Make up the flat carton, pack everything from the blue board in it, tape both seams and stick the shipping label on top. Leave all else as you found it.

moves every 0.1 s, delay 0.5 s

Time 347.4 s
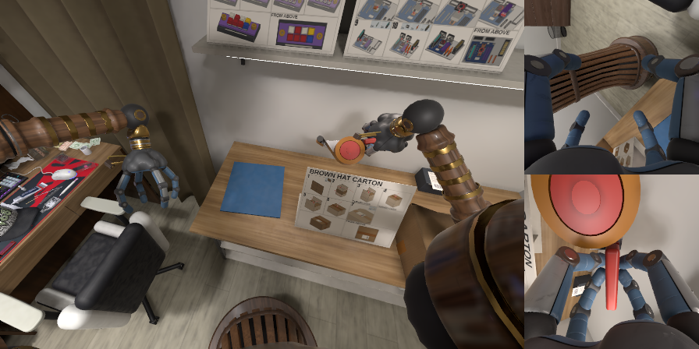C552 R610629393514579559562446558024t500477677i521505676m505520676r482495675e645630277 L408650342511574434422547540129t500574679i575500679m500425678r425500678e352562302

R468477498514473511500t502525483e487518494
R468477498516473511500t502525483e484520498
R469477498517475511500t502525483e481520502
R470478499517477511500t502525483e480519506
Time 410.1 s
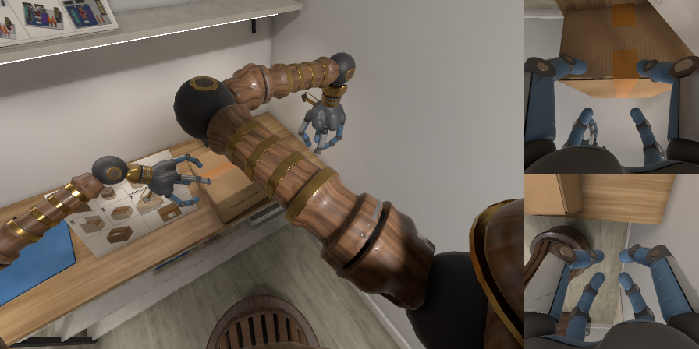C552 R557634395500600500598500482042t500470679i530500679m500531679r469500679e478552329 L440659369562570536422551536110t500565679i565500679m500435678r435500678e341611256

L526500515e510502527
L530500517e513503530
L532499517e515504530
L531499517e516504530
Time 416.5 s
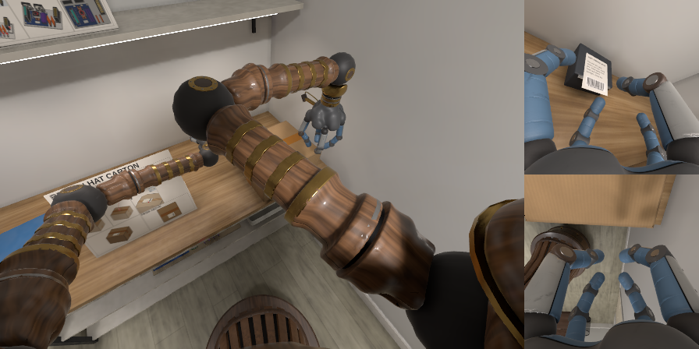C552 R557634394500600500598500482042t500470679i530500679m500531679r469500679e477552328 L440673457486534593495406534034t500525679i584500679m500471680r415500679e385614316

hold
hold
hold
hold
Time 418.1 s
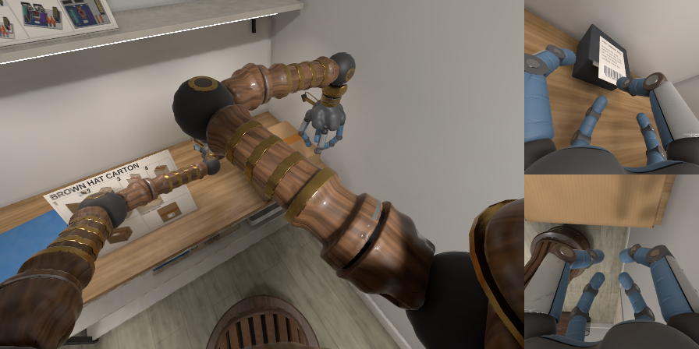C552 R557634394500600500598500482042t500470679i530500679m500531679r469500679e477552328 L439690460487534593495406534030t500525679i584500679m500475679r415500679e395622316

L499498505
hold
hold
hold
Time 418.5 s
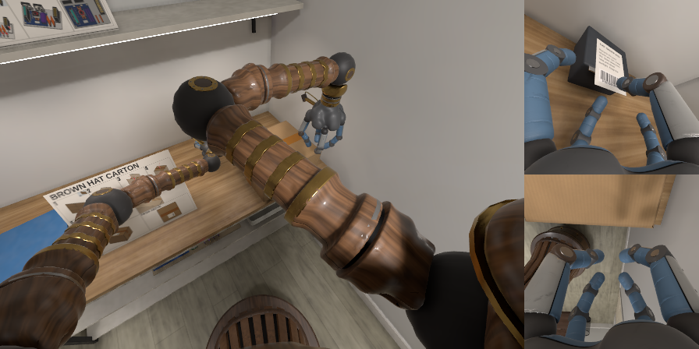C552 R557634394500600500598500482042t500470679i530500679m500531679r469500679e477552327 L438690465487534593495406534030t500525679i584500679m500475679r415500679e398621318

Lt500491500m500507500
Lt500490500
Lt500490500m500507500
Lt500487497m500507500
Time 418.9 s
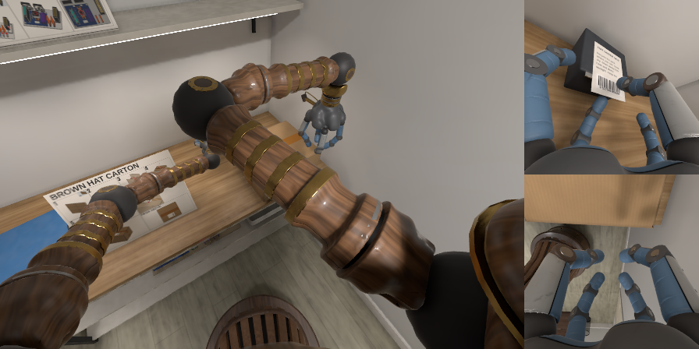C552 R557634394500600500598500482042t500470679i530500679m500531679r469500679e477552327 L438690468487535593495406534030t500525679i584500679m500475679r415500679e401621320

Lt500490497m500507499
Lm500508498
Lm500509496
Lt500499499m500510496
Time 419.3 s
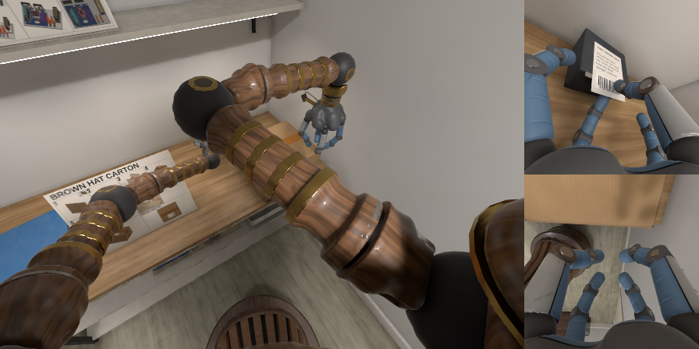C552 R557634394500600500598500482042t500470679i530500679m500531679r469500679e477552328 L438690468487534593495406534016t500516679i584500679m500481679r415500679e401621320

Lt500498498m500510495
Lt500496496m501511495
Lt500493495m501512493
Lt500491494m501513492
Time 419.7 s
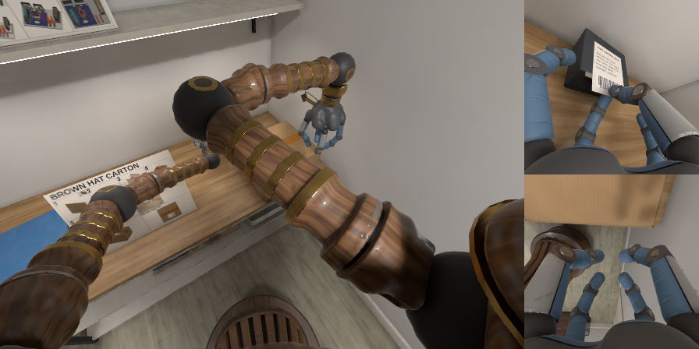C552 R557634394500600500598500482042t500470679i530500679m500531679r469500679e477552328 L438690468487534593495406534000t500506677i584500679m500488679r415500679e401621320

Lt500487492m501514491
Lt500485490
L501497498t500483488
L501492496
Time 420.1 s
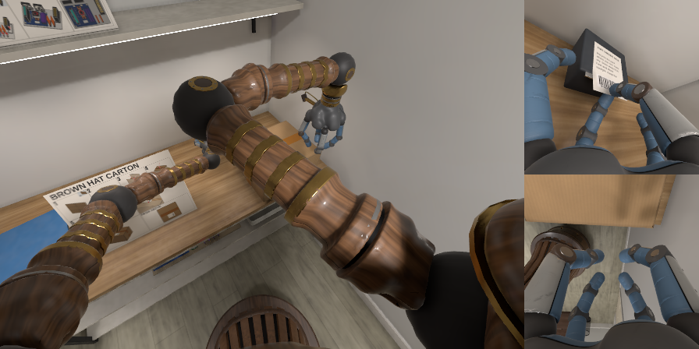C552 R557634394500600500598500482042t500470679i530500679m500531679r469500679e477552327 L438690468487534593495406534000t500509677i584500679m500492678r415500679e401621320

L502486493
L502477491t500498499m500505497e488489501
L502468491t500494495m500509494e484484502
L503459489t500492494m500512493e479480501
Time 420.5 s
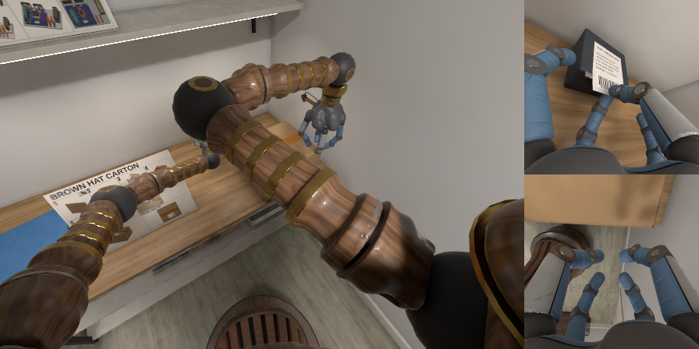C552 R557634394500600500598500482042t500470679i530500679m500531679r469500679e477552327 L438690468487534593495406534000t500506676i584500679m500492678r415500679e401621320

L506453487499502501500m500514492
L513452483497507501500t500489492m500514491
L521457477496513501500t500488492
L528464472495517501500
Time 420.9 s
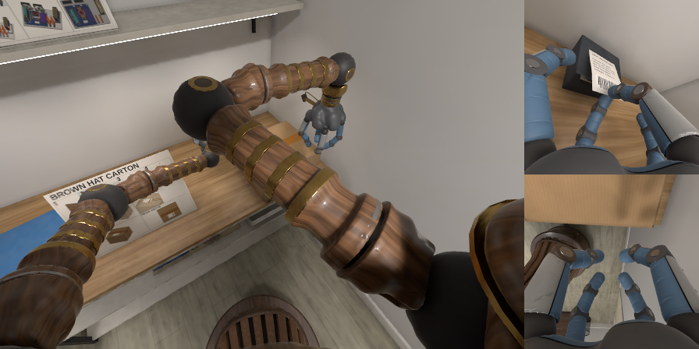C552 R557634394500600500598500482042t500470679i530500679m500531679r469500679e477552327 L438683466487534593495406534000t500505676i584500679m500490678r415500679e396618319

L532469470494520501500
L534472469493522501500
L534473469494522501500
L534473469495522501500
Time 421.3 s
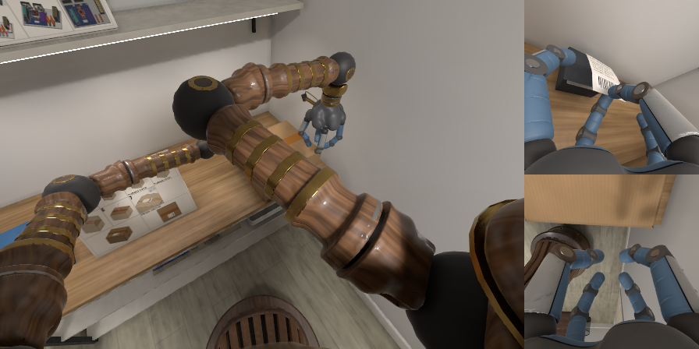C552 R557634394500600500598500482042t500470679i530500679m500531679r469500679e477552327 L443663459494537593499407537000t500505675i584500679m500491678r415500679e384607318

L535474469495523501500
L538478470496523500500
L541483471496523499500
L543489474497524499500
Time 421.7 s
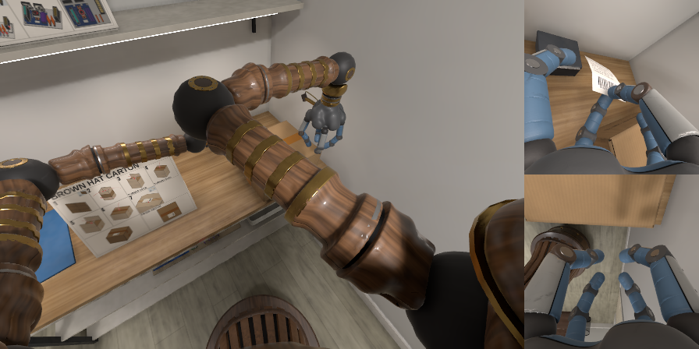C552 R557634394500600500598500482042t500470679i530500679m500531679r469500679e477552328 L457650445520544587513410543000t500505675i584500679m500490678r415500679e371589316

L546495476498524499500
L548501477498524498500
L548504478499523498500
L548505478500522498500
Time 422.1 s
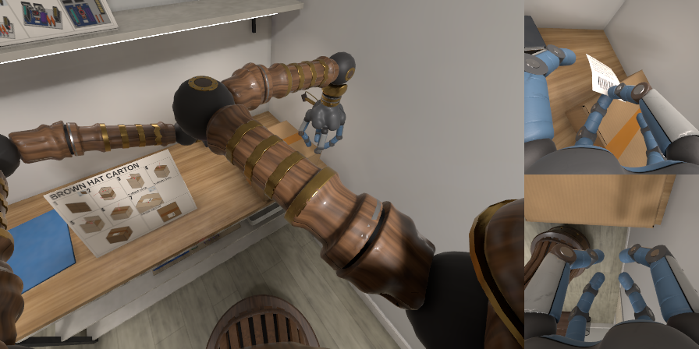C552 R557634394500600500598500482042t500470679i530500679m500531679r469500679e477552328 L474641432546549574527413541000t500505675i584500679m500490678r415500679e367568316

L548505478500522497500
L547506479500522496500
L545506480501521496500e534514520
L537505483501516496500e530511516
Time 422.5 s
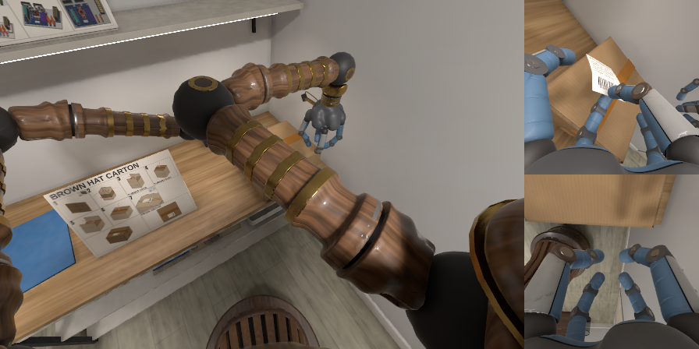C552 R557634394500600500598500482042t500470679i530500679m500531679r469500679e477552328 L494640420570549552538413531000t500505675i584500679m500490678r415500679e374555322

L527502488501511497500e522510511
L514501493500507498500e513509506
L504500497e505506502
L500499498500500500500
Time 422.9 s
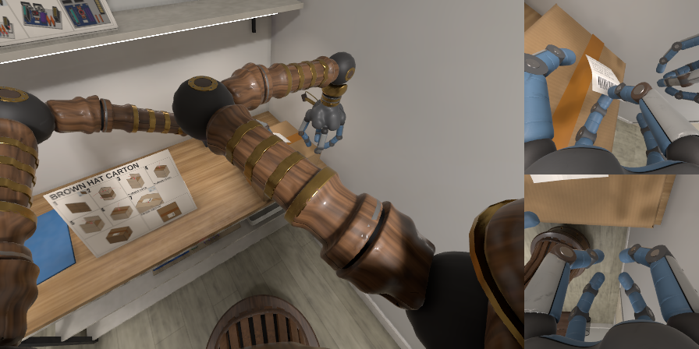C552 R557634394500600500598500482042t500470679i530500679m500531679r469500679e477552328 L515642410585545527542411517000t500505675i584500679m500490678r415500679e386556329

hold
hold
R496505509 L501506499
R492512519500501500500 L501513499
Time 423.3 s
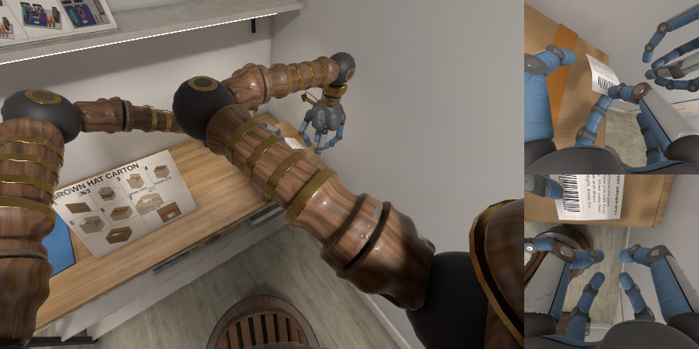C552 R557634394500600500598500482042t500470679i530500679m500531679r469500679e477552327 L524644405590542514541409510000t500505675i584500679m500490678r415500679e395560334

R489517527500502500500 L500518498499500501500
R487519532500502500500e511515513 L498518497498500503500
R486521533501502500500e513513514 L497515496498500504500
R487521530501502501500 L497511496498500505500
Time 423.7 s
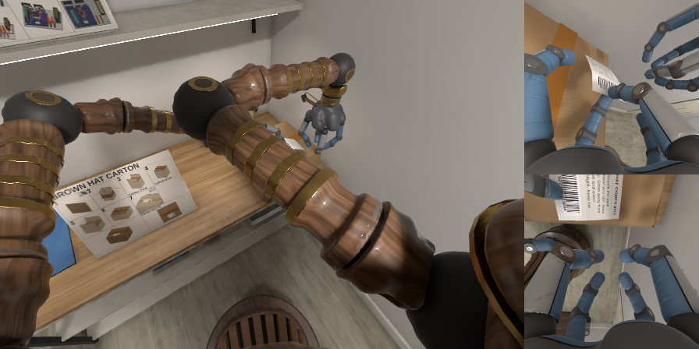C552 R556635395500600500598500482042t500470679i530500679m500531679r469500679e477552328 L524644405590542514541409510000t500505675i584500679m500490678r415500679e395561334

R486522520501502501500 L498507496497500505500
R486522510 L498503498497500504500
R488519502 L498504497498500504500
R493514497 L498504497498500504500
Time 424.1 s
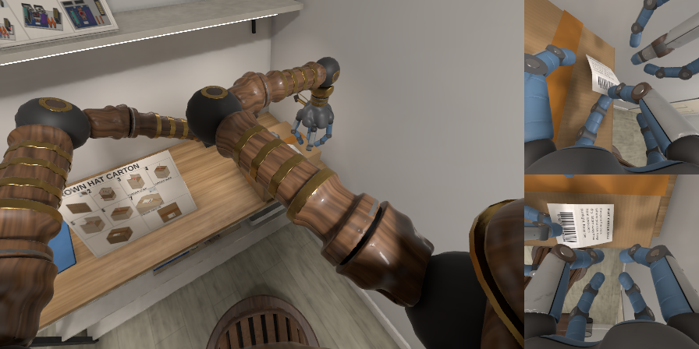C552 R551643408500600499598500480042t500470679i530500679m500531679r469500679e480558331 L523653404589545513543411512000t500505675i584500679m500490678r415500679e396565334

R496511496 L499504497498500504500
R498511497e502506502 L499504498498500504500
R499512498e502506501 L499503499498500504500
R499511498e502508502 L499503498498500503500
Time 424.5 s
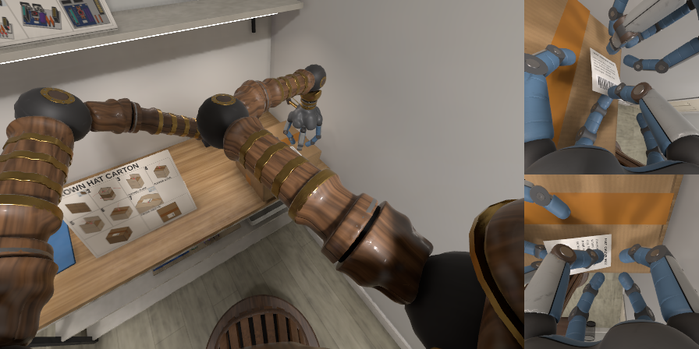C552 R545653416500600499597500477042t500470679i530500679m500531679r469500679e483564334 L522655403586551511549414515000t500505675i584500679m500490678r415500679e399560335

R500511498e503509502 L500503498498500503500
R500511498e503510502 L500504497498500503500
R501505499t500499500e503504502 L500499499
L500502498500500501500
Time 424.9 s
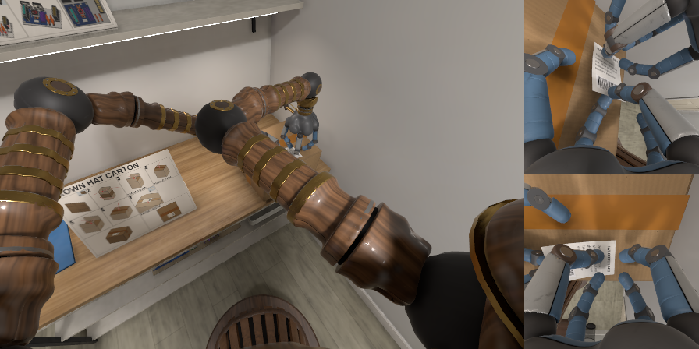C552 R543658415499600500597500477042t500470679i530500679m500531679r469500679e482566333 L521657403583556510553417518000t500505675i584500679m500490678r415500679e403556336

hold
hold
R501504499t500499501m499500501
Ri501500500r499500501
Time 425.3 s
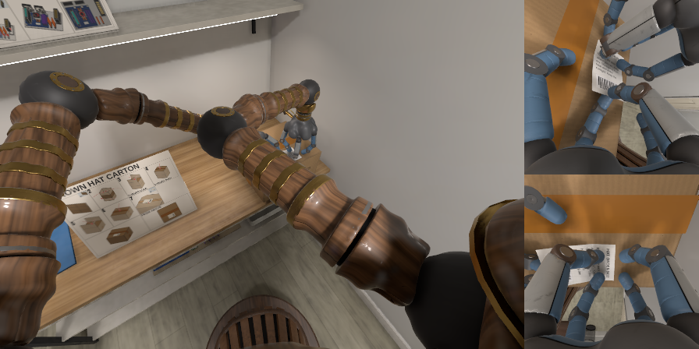C552 R543663415499600500597501478041t500470679i530500679m500531679r469500678e482570333 L521660403580559508557420520000t500504675i584500679m500490678r415500679e406553337

hold
L500500498
hold
Rt500498501m498501501r499501501
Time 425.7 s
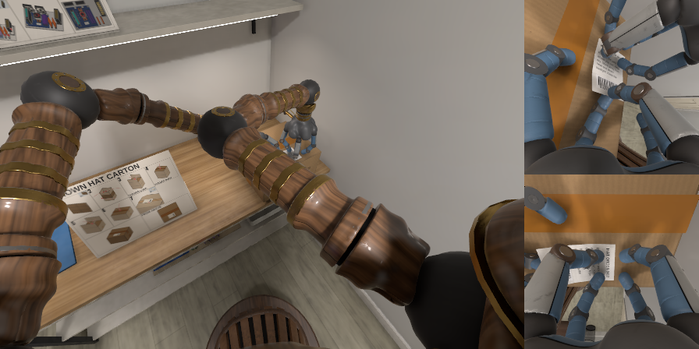C552 R543663415499600500597501478041t500470678i530500679m501531678r469500678e482570333 L520661403580559508557420520000t500504675i584500679m500490678r415500679e407554338

Ri499500500
hold
Lt500511502m500496500
Lt500512503m500494501
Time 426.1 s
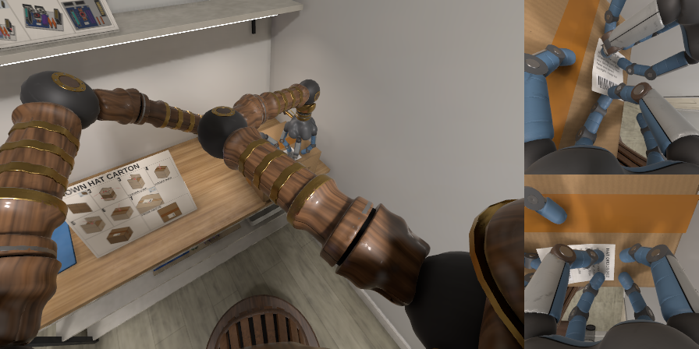C552 R543663416499600500597501478041t500470679i531500679m501530679r470500678e482570334 L520661403580559508557420520000t500505675i584500679m500490678r415500679e407554338

Rr499501501 Lt500512503
Lt500512502m499492502
Lt500512502m499492503
Rm498502500 Lt500510500m498492504
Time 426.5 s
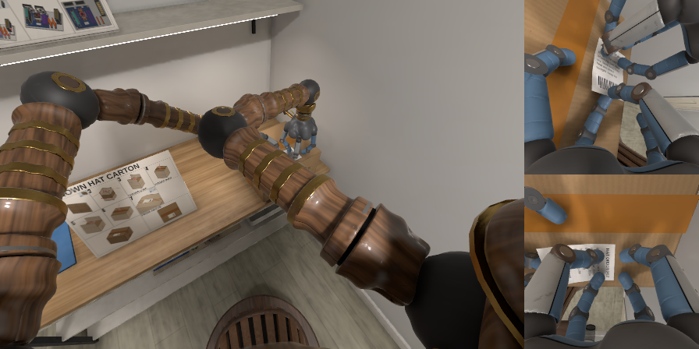C552 R543663415499600500597501478041t500470679i531500679m500530679r470500679e482570334 L520661403580559508557420520000t500505675i584500679m500490678r415500679e406554338

Lt500504499m497493504
Rm498502501r499501502 Lm497495503
Rt500497501 Lt500501501m498497503
Rr498501502 Lm498498502
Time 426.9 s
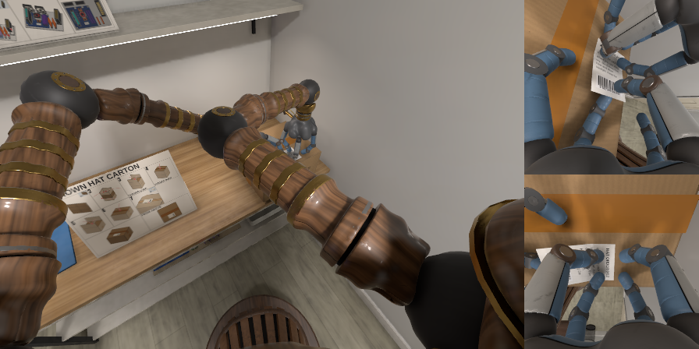C552 R543663416499600500597501478041t500470679i530500679m500530679r470500679e482570334 L521660403580559508557420520014t500521678i584500679m501488677r415500679e407553338

Lm499499502
R501505499 Lm499499501
Lm500499500
L498500497m500497500
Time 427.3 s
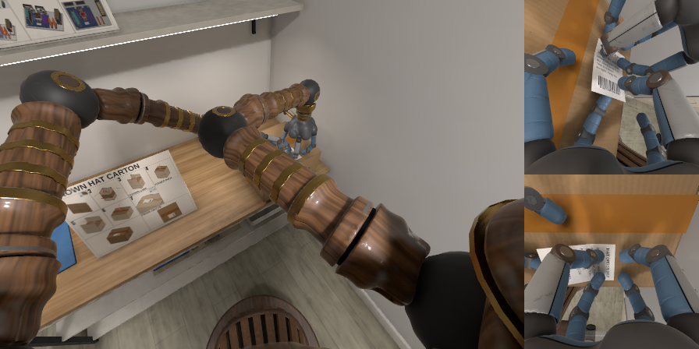C552 R543663416499600500597501478042t500470679i530500679m499531679r470500679e482570334 L520660403580560508557420520021t500528678i584500679m500487678r415500679e407553338

Rr497501501 L490500492m501494501
Rt500499501m500501500r497501501 L479497486m499493501e482496493
L467492481501500499500m497493501e467494486
L462486478502500497500m494495500e459496482
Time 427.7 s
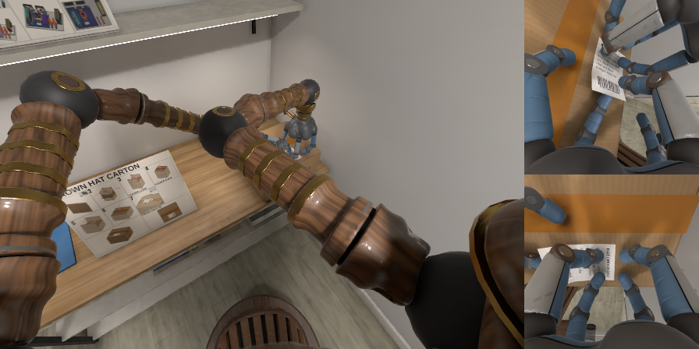C552 R543663416499600499597500478043t500469679i530500679m499531679r470500679e482570334 L520661403580560508557420520021t500529679i584500679m500488679r415500679e407553338

Rt500501500 L463479478503500495500m495500499e454497477
L467476478503500494500t500500499m500504499e456497475
Rm501500500 L468474479503500494500m502505500
Rm501499500 L469473479502501495500t500501500m503504500
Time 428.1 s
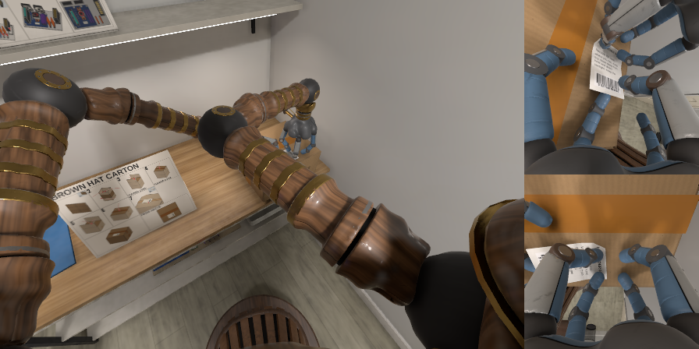C552 R542662416499600500597501478044t500468679i530500679m499531679r469499679e482569334 L515659398580559508557420520024t500529679i584500679m502486679r415500679e402551336

L470472480501501497500
L472471481501501498500m501501500
Rm501499500 L473472481
L477475484e486478479
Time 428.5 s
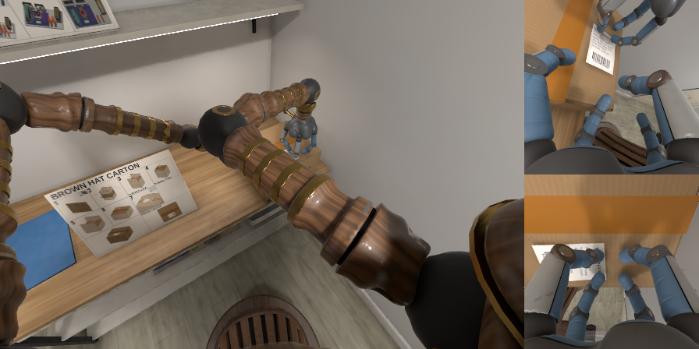C552 R543662416499600500597501477044t500469679i530500679m499532679r469500679e483570334 L499650389584553512551416516024t500529678i584500679m498485678r415500679e382548326

L483480488e492482485
Rm501499500 L490487492e496491492
L496494497e499497498
R502505498500500499500
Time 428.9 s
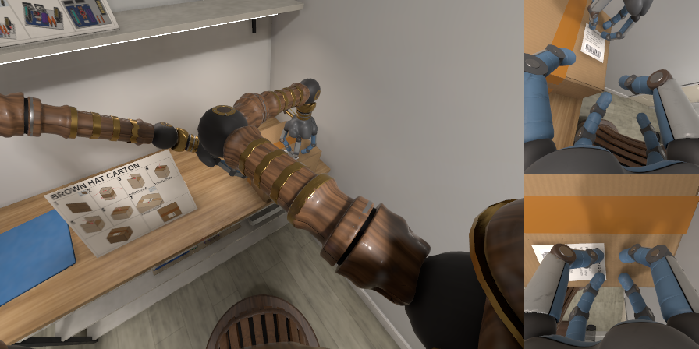C552 R543662416499600500597501477043t500469679i530500679m499532679r469500679e483569334 L485637381586549513548413514023t500529678i584500679m500487679r415500679e367542313

Rm501499501
Rm501500501
hold
hold
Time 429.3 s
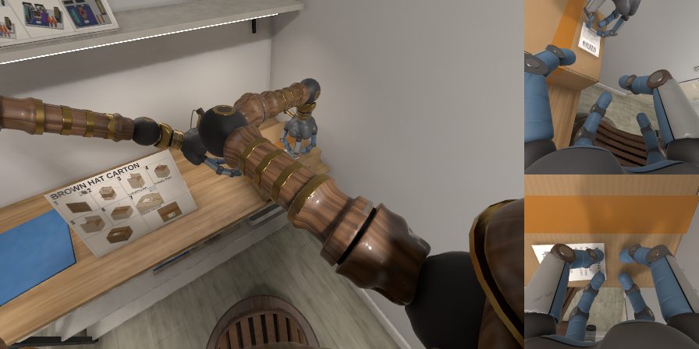C552 R543662416499600500597501477042t500469679i530500679m500531679r469500679e483570334 L478630376586549513548413514023t500529678i584500679m500487679r415500679e361533305

Rr497500501 L502500500
Rm500501500
Rt500501500
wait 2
R502499498
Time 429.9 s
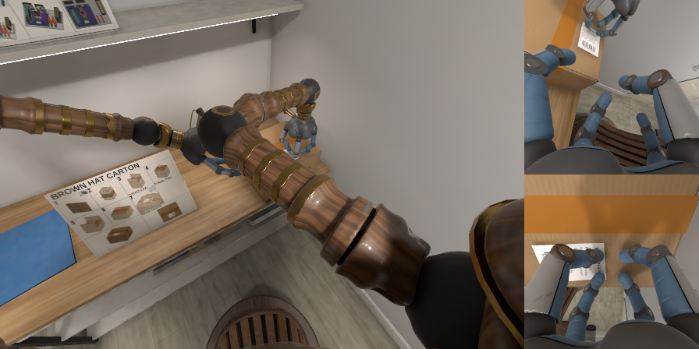C552 R543662416499600500597501477042t500469679i530500679m500530679r469500679e483570334 L478630376586549512547413514023t500529678i584500679m500487679r415500679e361533305

R500494497
R486490489r499500501e488494488
R472490480r501500500e480492480
R469495478t500499500r502500499e478497476
R474502481e485503483
R485506489
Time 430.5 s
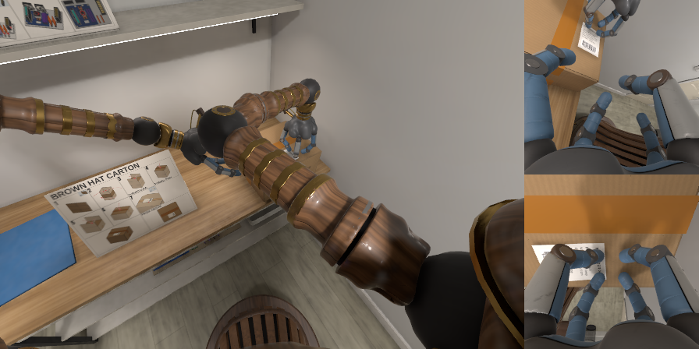C552 R543662416499600500597501477041t500470679i530500679m500531679r468500679e482569334 L478630376586549512547413514023t500529678i584500679m500487679r415500679e361533305

R495508496
R500508499
R501508499
hold
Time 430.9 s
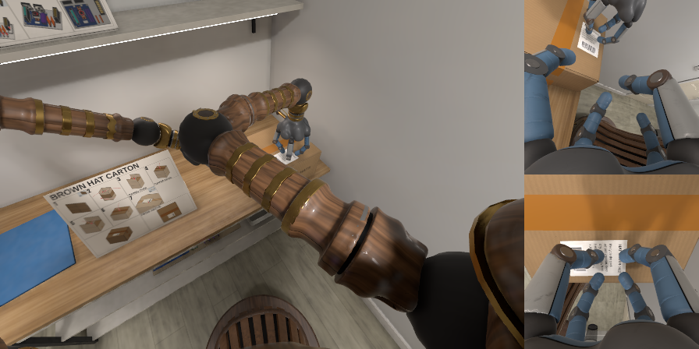C552 R533659409500600500597500477041t500470679i530500679m500531679r468500680e474566325 L478630376586549512547413514023t500529678i584500679m500487679r415500679e361533305

hold
R500500499m499501500
R499495498i501500500
R494492494 L502499499
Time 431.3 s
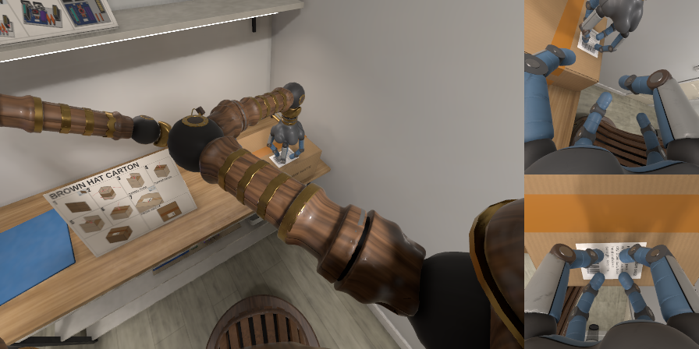C552 R528661406500600500597500477042t500469679i530500679m500530679r469500679e471567322 L478629376586549512548413514023t500529678i584500679m500487679r415500679e362532305

R489492491
R490498491
R493505493
R497509496e501505501
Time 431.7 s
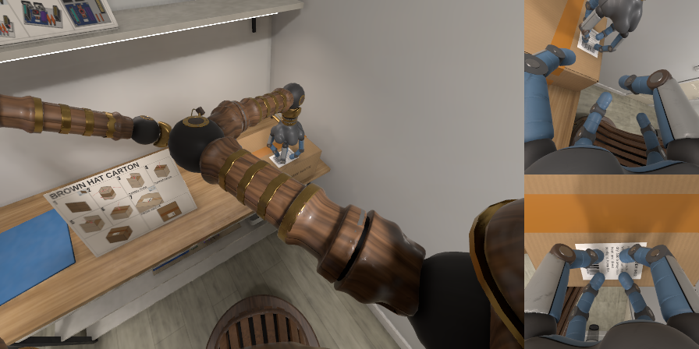C552 R528661407500600500597500477042t500469679i530500679m500531679r469500679e472567322 L478629376586549512547413514023t500529678i584500679m500487679r415500679e361532305

R500509499e503502504
R501505500e503503504
Rm501500500
R502498499i500500501
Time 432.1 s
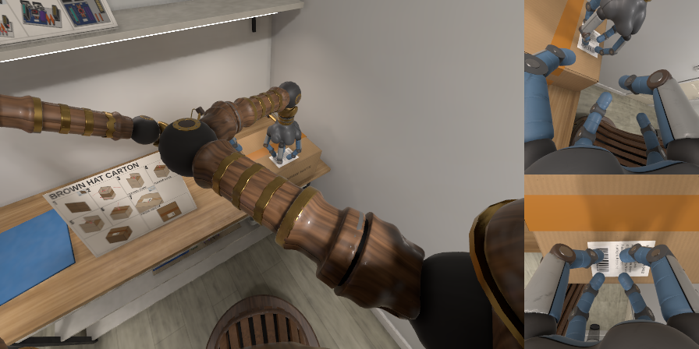C552 R524659404500600500597500477043t500469679i531500679m500531679r469500679e468566318 L478629376586549512547413514023t500529678i584500679m500487679r415500679e361532305

R502493499m501499501
R501493499
R501495499
hold
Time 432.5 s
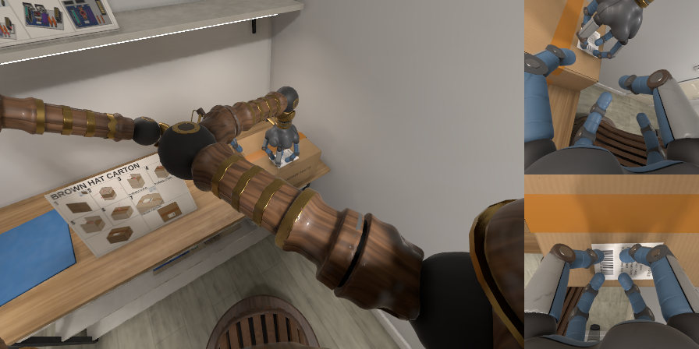C552 R523662403500600500597500477042t500470679i531500678m499531678r469500679e468568318 L478630376586549512547413514023t500529678i584500679m500487679r415500679e361533305

hold
hold
hold
R502500499
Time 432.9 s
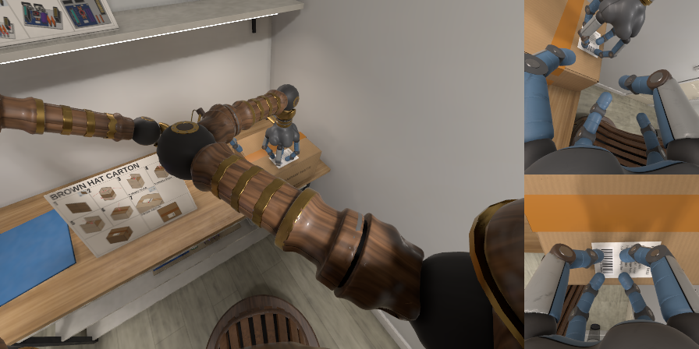C552 R523661403500600500597500477042t500469679i531500679m500531679r469500679e468567317 L478630376586549512547413514023t500529678i584500679m500487679r415500679e361533305

R502500499
R502500500
hold
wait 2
R503489500500505500500t500495500i505500499m500506499r495500500
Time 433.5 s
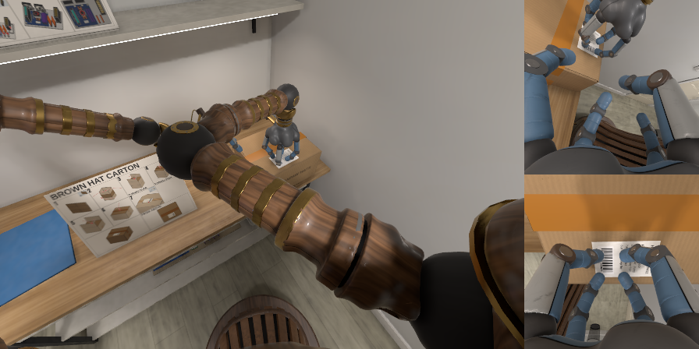C552 R523660403500600500597500477042t500469679i531500679m500530679r469500679e468567317 L478630376586549512547413514023t500529678i584500679m500487679r415500679e361533305

R506478502500510500500t500489500i511500499m500511499r490500500
R509468505500516500500t500485500i516500500m500516500r485500500e506482508
R512463508500522500500t500483500i518500500m500518500r483500500e510479513
R516468515500527500500t500484500i517500500m500517500r483500500e513486516
R519478520500530500500t500490500i511500500e518495522
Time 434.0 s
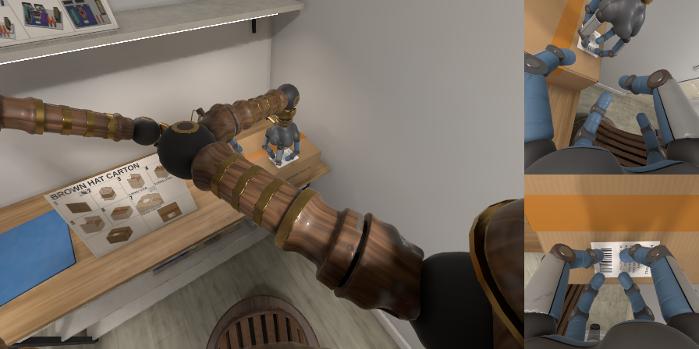C552 R523661403500600500597500477042t500469679i531500679m500530679r469500679e468567317 L478630376586549512547413514023t500529678i584500679m500487679r415500679e361533305

R521483523500531500500e521498525
R520487524500531501500e523500526
R520487524500532501500e523500524
R521487523500532500500e525499525
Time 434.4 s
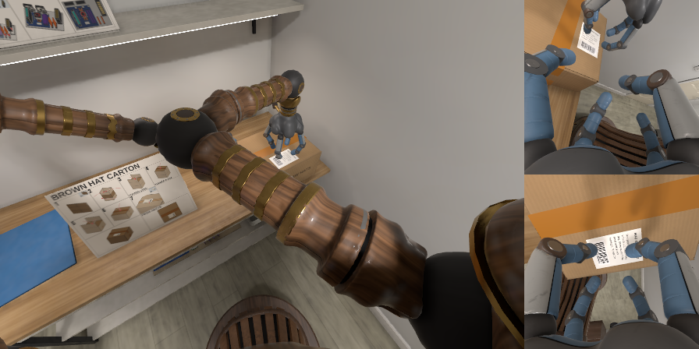C552 R527648406500600500589500455074t500453679i546500679m500546679r454500679e470560320 L478630376586549512547413514023t500529678i584500679m500487679r415500679e361533305

R520487522501531500500e525500524
R520487523501531500500e526500523
R520487522501530500500e526501522
R518488520501527500500e525499520
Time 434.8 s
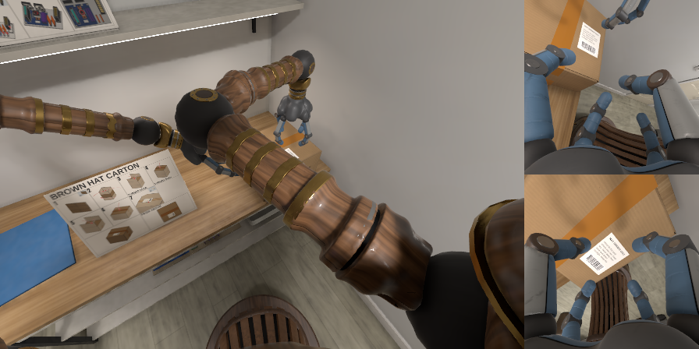C552 R535639416500600500558500419095t500443679i557500679m500557679r443500679e478557329 L478630376586549512548413514023t500529678i584500679m500487679r415500679e361533305

R514492515501521500500
R510493511501515500500
R506496505501508501500
hold
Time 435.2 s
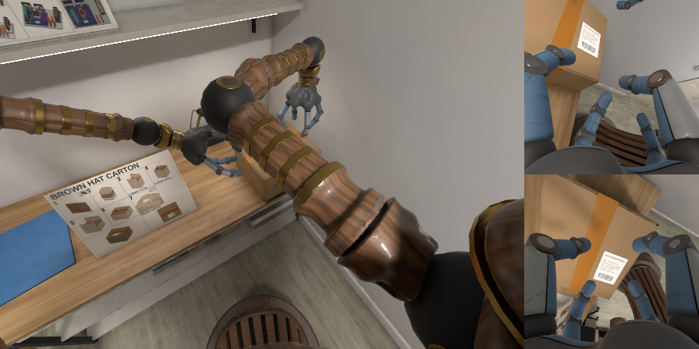C552 R544634426500600499513499401095t500443679i557500679m500557679r443500679e488556338 L478630376586549512547413514023t500529678i584500679m500487679r415500679e361533304

R501499499500500500500
hold
hold
hold
